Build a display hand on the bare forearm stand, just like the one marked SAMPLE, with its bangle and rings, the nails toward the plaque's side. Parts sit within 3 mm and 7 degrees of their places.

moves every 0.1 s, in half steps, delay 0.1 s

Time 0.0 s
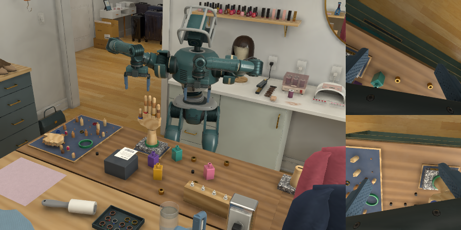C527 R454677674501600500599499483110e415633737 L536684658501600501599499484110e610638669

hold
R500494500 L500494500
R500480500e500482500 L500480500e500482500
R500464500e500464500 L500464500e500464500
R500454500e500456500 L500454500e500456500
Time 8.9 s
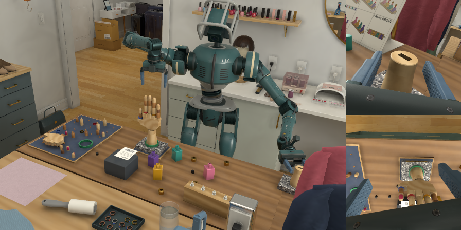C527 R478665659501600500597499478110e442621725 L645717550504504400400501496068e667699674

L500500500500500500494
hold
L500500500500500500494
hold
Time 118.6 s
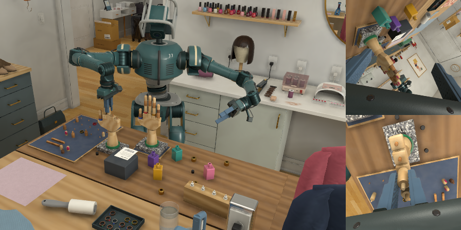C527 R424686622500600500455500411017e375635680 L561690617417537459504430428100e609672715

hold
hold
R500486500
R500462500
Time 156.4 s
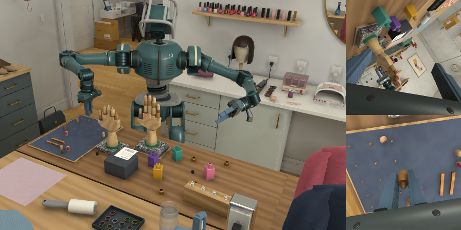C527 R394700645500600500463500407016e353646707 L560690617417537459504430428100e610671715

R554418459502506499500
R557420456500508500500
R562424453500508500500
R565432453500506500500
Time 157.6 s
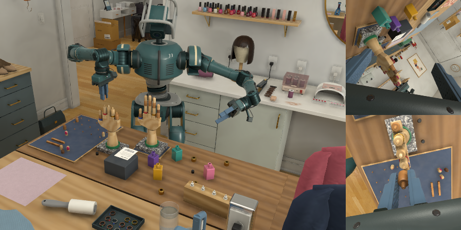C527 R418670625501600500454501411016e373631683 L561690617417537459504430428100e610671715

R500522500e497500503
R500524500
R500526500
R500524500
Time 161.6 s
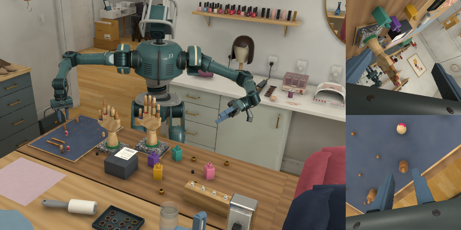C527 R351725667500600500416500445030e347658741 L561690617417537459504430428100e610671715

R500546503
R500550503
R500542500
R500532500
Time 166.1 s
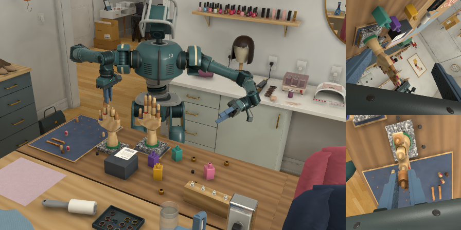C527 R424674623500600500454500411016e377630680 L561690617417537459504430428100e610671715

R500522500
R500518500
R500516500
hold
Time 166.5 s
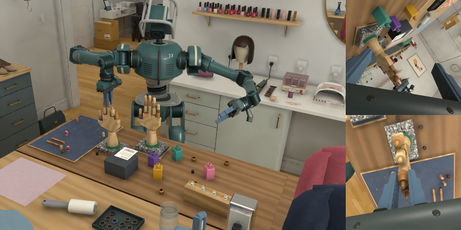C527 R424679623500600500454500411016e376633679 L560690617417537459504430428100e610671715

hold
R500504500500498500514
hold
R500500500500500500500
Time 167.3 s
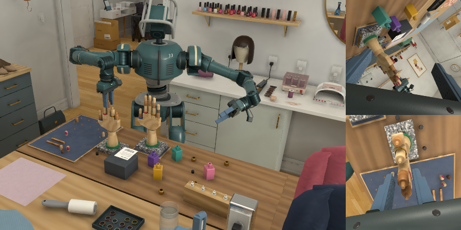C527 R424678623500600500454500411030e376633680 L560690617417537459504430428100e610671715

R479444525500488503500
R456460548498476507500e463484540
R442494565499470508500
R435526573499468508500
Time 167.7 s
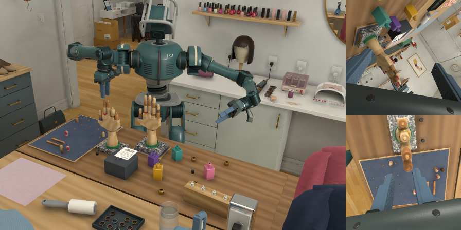C527 R418668630497600499465498406030e373629684 L561690617417537459504430428100e610671715

R433544572501468507500
R434550571502468509500
R438554570502468509500
R440558569502468509500
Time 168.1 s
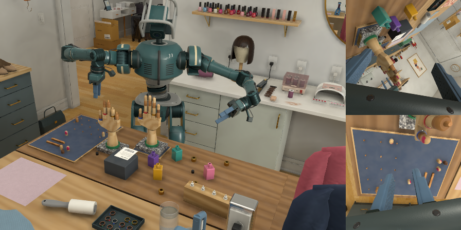C527 R404678646491600497489497401030e359636698 L560690617417537459504430428100e610671715

R439560567503468510500
R439560567503468510500
R440560566503472507500
R442560565503476507500
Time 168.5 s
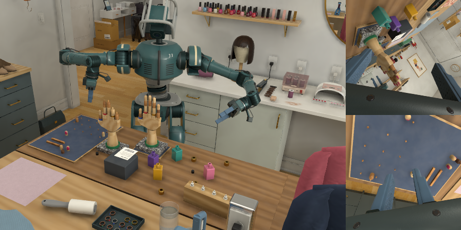C527 R389692663485599496516498401030e349649721 L561690617417537459504430428100e610671715

R442564565502486506500
R443564564
R445564562e501544607
R445566562502500499500e510542608
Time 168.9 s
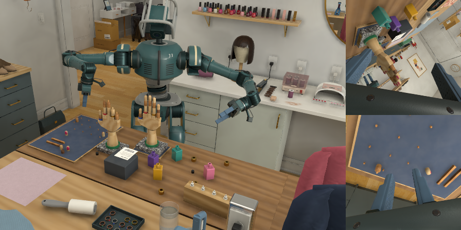C527 R377707677483598496523500403030e347658743 L561690617417537459504430428100e610671715

R447568561e519534600
R448570560
R458562547
R468550534
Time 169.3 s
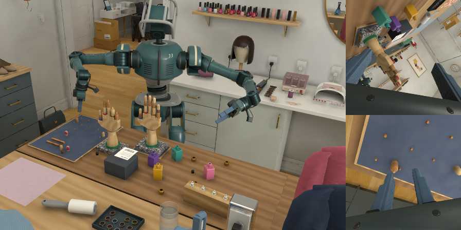C527 R366721690483599496523500403030e352663763 L560690618417537459504430428100e610671715

R483528517
hold
R499500498
hold
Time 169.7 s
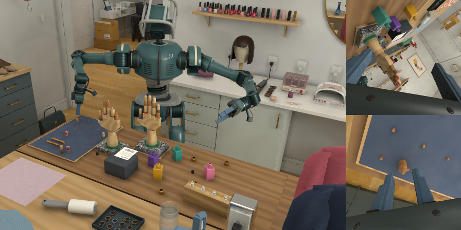C527 R364725692483599496523500403030e353663766 L561690617417537459504430428100e610671715

R500504500
R497522500e500504500
R493542501e499502496
R492548499e498502494
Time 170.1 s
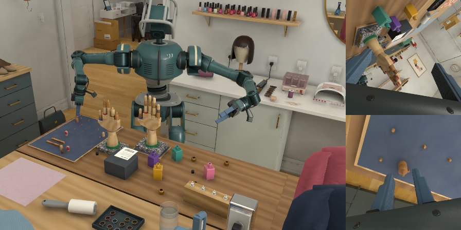C527 R363730692483599496523500403030e353663765 L561690617417537459504430428100e610671715

R492542499
R495530497
R496520498
R498510501
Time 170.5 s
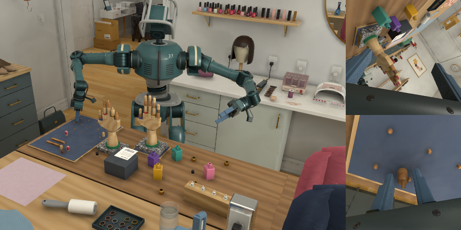C527 R362737692483598496523500403030e352663764 L560690617417537459504430428100e610671715

hold
R500500500
hold
R500500500500500500470
hold
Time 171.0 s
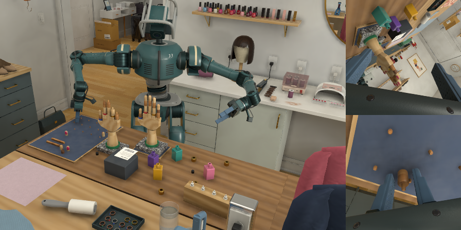C527 R362737692483598496523500403030e352663764 L561690617417537459504430428100e610671715

hold
hold
hold
hold
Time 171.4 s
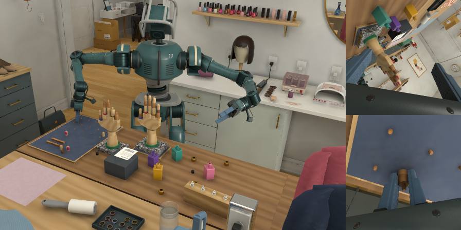C527 R362737692483598496523500403016e352663764 L561690617417537459504430428100e610671715

R500496500
R503476497500502500500
R508452491500504500500
R524434476500510500500e492506478
R540424460500514500500
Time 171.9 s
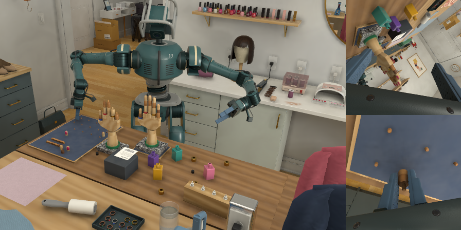C527 R362732691483598496521500402016e352663764 L560690617417537459504430428100e610671715

R548422451502516499500
R553424447502516499500
R554426443500518500500
R554428443499518498500
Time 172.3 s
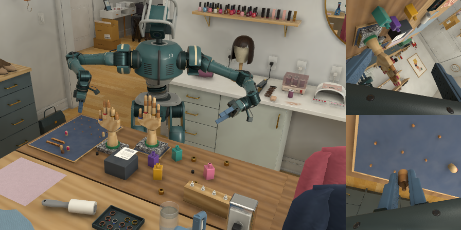C527 R374713679483599499508500400016e347659743 L560690617417537459504430428100e610671715

R556430442499516498500
R558432441500516500500
R558434441502518499500
R559434439502518499500
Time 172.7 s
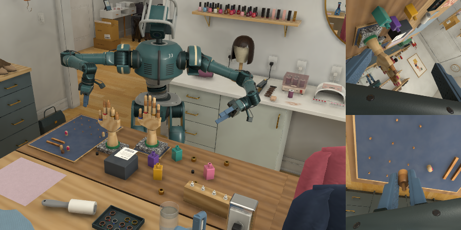C527 R384700668483599500497500400016e348652726 L560690617417538459504430428100e610671715

R559434439500516500500e532442412
R559436437498516501500
R559438437497516500500
R562442437499516498500
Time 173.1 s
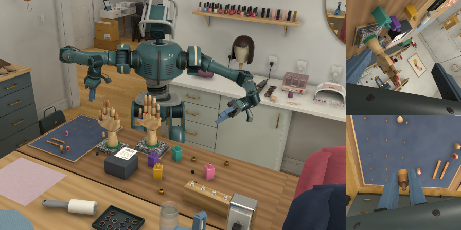C527 R397685654483599503484500401016e355640706 L560690617417538459504430428100e610671715

R564442436500516500500
R565444434500518500500e568450432
R566450432500518500500e576442441
R566456432498516501500e583448446
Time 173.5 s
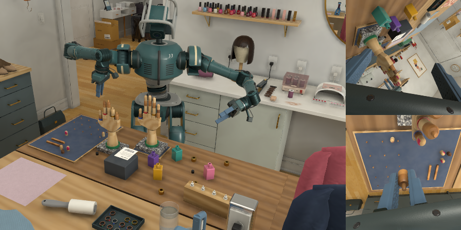C527 R411672640484599505471501404016e368629690 L560690617417538459504430428100e610671715

R569468429498516501500e587466445
R569484429500516500500
R550514447500514500500
R529540469498510501500
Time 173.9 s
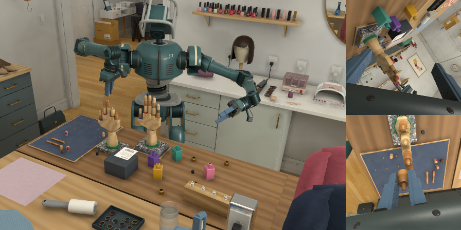C527 R427665622484598508458501409016e390622675 L561690617417537459504430428100e610671715

R510532487497506500500
R502512496
hold
hold
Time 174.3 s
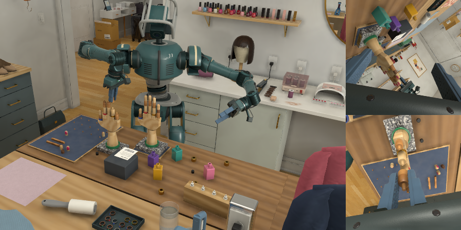C527 R429670620485599508454500411016e391623674 L560690617417538459504430428100e610671715

R497512500
R497522500
R498526501
R501524502
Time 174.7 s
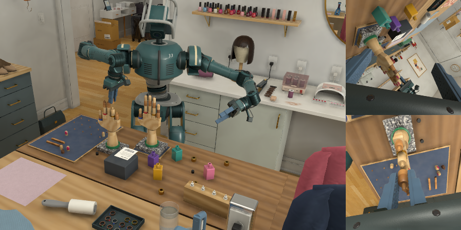C527 R429673620485599507454500411016e390625673 L560690617417537459504430428100e610671715

R500524500
R500522500
R500518500
R500514500
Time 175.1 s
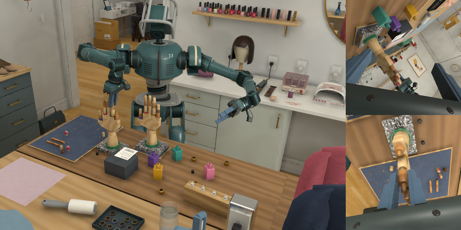C527 R429678620485599508454500411016e389627673 L560690617417537459504430428100e610671715

R500510500
hold
hold
R500502500500500500514
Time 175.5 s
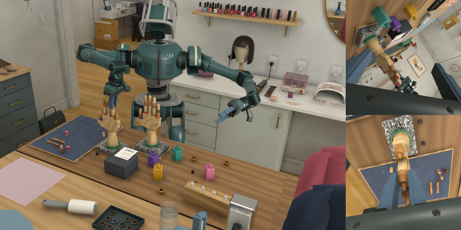C527 R429680620485599507454499411016e389627673 L561690618417537459504430428100e610671715

hold
hold
hold
R500486500
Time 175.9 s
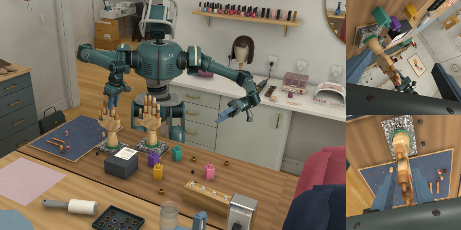C527 R429680620485599507454499411030e389627673 L560690617417537459504430428100e610671715

R500462500
R490442498497506500500
R469436494494518499500
R446456490492526499500
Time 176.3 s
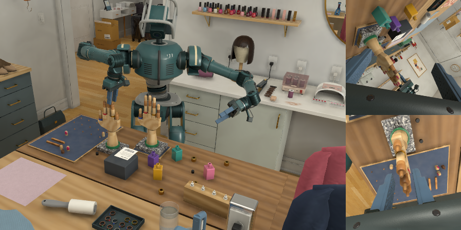C527 R427671619485599506451498413030e389625674 L561690617417537459504430428100e610671715

R425494486490530498500
R415524484489534499500e452512526
R417540483487534497500e452516526
R422544483489532496500
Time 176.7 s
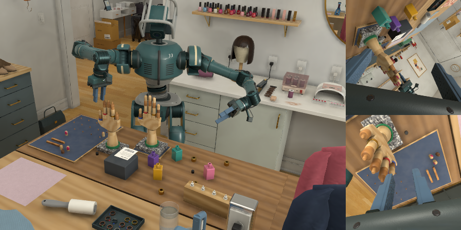C527 R411671617487599502432493427030e381625679 L560690617417537459504430428100e610671715

R423552485489532496500
R426556485489534496500
R429558485489534496500
R432560486489532496500
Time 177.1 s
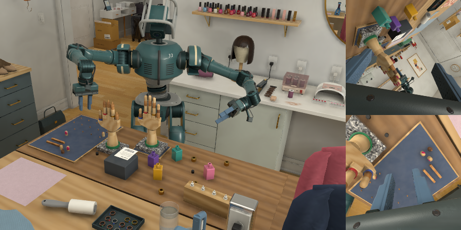C527 R394682614490599497416490447030e372631684 L560690617417537459504430428100e610671715

R435564486491532495500
R436566485492532493500
R439568485489534493500
R443570487489534493500
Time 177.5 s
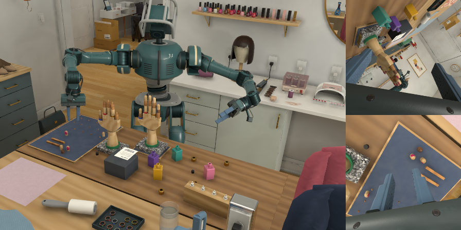C527 R378698611493599491404491474030e365640688 L561690617417537459504430428100e610671715

R447574489491532492500
R453578489491532492500
R460582489491532492500e496528501
R471578490492530493500
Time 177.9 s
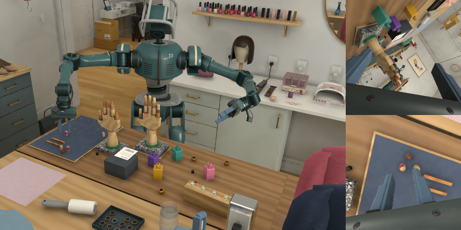C527 R368716608496599486400496499030e363647689 L560690617417537459504430428100e610671715

R482568491493526495500
R492548496496518495500
R497522500497508497500
hold
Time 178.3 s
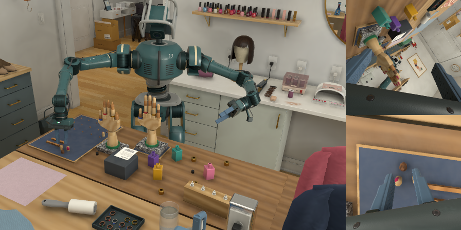C527 R365726607497599483401500513030e364651689 L560690617417538459504430428100e610671715

R500498500
hold
R500512497500500500497
R499534493500500500497
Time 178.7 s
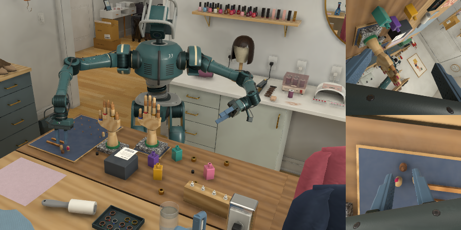C527 R365726607497598483401500513030e364651689 L561690617417537459504430428100e610671715

R501548492
R501546492
R501536494
R499526496
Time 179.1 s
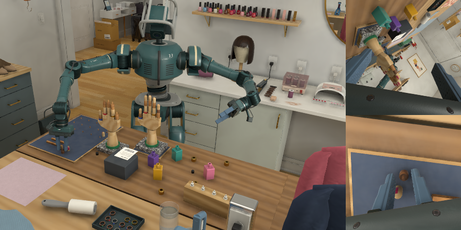C527 R365736606497599483401499513027e366655686 L561690617417538459504430428100e610671715

R500516497
hold
hold
hold
R499500498500500500473
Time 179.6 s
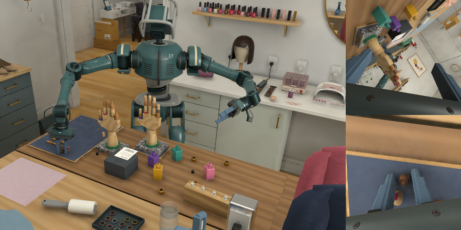C527 R365738605497598483401499513027e367657684 L561690617417537459504430428100e610671715

hold
R500500500
hold
hold
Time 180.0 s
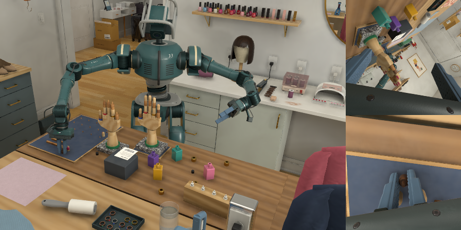C527 R365738605497598483401499512014e367657684 L561690617417537459504430428100e610671715

hold
R501486502500498500500
R504464502500494500500
R515440503500488500500
R533420506503478500500
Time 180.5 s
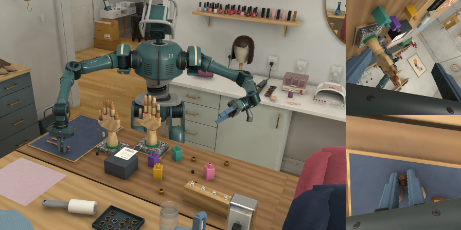C527 R365733605498598483400499509014e366654686 L560690617417537459504430428100e610671715

R546410509504470502500
R554410510503466500500e497458505
R558412512503466500500
R561414512503468500500
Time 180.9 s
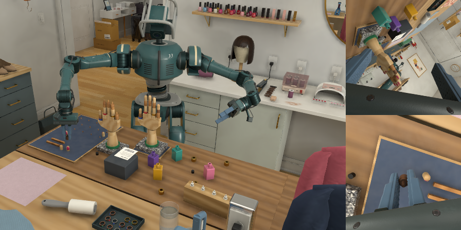C527 R376714607501599484401499487014e364645689 L561690617417537459504430428100e610671715

R563416511503468500500
R564418513503466500500
R567418513502466499500
R568420512502468499500
